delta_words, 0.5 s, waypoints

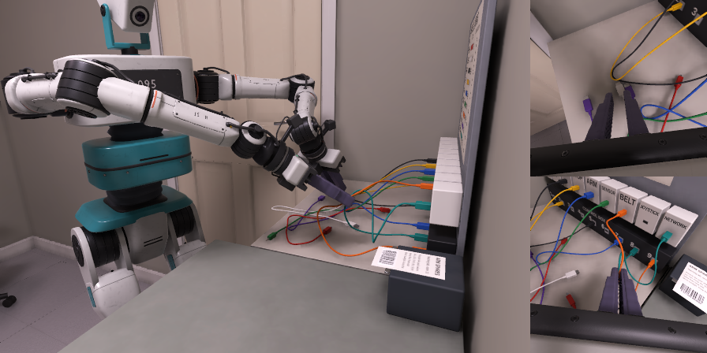R 171 265 722, 81 57 11, 14 0 -99, 4. L 213 331 1013, 46 76 45, 70 0 -71, 20. Base. Camera 1193, -1 27 96, 100 4 0

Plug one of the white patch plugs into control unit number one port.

R right 0 close 3 L right 3 down 33 near 19 tipnear 8 ccw 12 tipleft 7 close 7 B500500500
